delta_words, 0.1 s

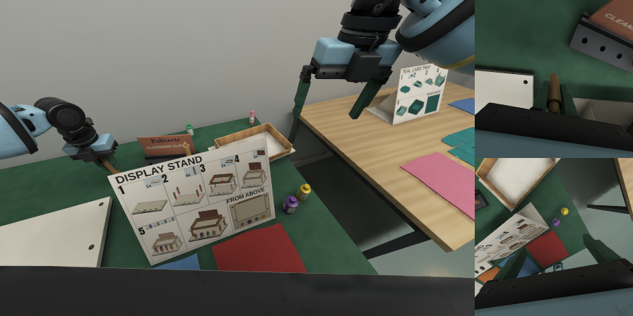R 185 179 293, 0 100 0, 100 0 -2, 110. L -433 424 343, 1 100 1, 97 -1 22, 21. Base. Camera 1373, 0 74 67, 100 0 0

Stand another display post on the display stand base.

R right 0 L left 23 down 1 near 27 ccw 2 close 21 B500500500
